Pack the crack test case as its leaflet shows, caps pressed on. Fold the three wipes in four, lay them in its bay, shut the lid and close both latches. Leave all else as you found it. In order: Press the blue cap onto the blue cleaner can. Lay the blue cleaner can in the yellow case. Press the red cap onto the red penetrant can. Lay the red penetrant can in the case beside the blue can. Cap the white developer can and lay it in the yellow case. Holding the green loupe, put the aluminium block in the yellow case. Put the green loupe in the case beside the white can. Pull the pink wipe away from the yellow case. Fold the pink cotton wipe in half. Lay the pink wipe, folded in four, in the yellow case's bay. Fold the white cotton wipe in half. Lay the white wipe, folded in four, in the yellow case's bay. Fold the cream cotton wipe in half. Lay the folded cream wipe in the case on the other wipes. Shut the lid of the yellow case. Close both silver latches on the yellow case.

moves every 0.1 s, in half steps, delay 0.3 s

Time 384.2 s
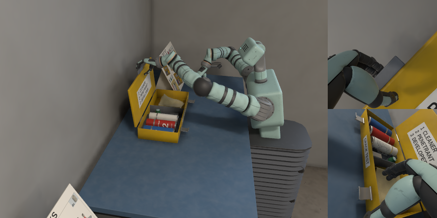C530 R560701684500600500423500436081t513489603i518589604m504589605e619672758 L474665650448584515581554477032t513483604i518438606m503439605e551652572

L536492491501500502500
L538494492i501502500
L539496489
L538498490501500502500
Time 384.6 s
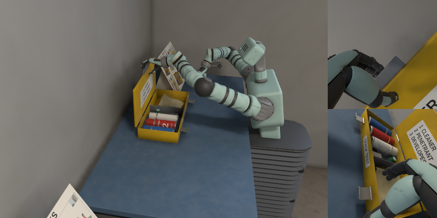C530 R560701684500600500423500436081t513489603i518589604m504589605e619672758 L481664649446583515580556477031t513483604i518440605m503439605e551650567

L536498491i500500501
L532500493e505492488
L526500494500500500500i499499500e505490493
L518498496i499499500
